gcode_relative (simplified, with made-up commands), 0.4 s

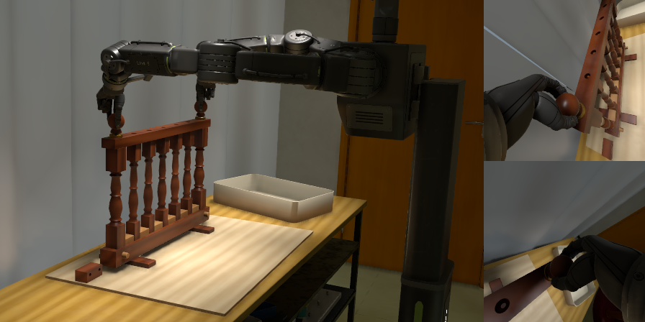R 711 -236 423, 0 0 -100, 47 -88 0, 37, tips 13 15 104, 21 64 105, 5 64 105, -8 33 49, -18 33 44. L 703 260 421, 0 0 -100, -75 67 0, 35, tips 14 -15 104, 20 -64 105, 5 -62 105, -8 -34 49, -18 -33 44. Base. Camera -315 1681 658, 40 -90 -19, -91 -42 4

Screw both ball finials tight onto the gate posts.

T1 G91 G1 X-0.6 Y-0.6 Z0.3 A0.0 B0.0 C0.0 S22.2
T1 M100 (ring) -1.0 0.8 -0.9
T1 M100 (little) -0.2 0.9 -0.8
T2 G91 G1 X-0.9 Y-0.6 Z0.2 A0.0 B0.0 C0.0 S20.5
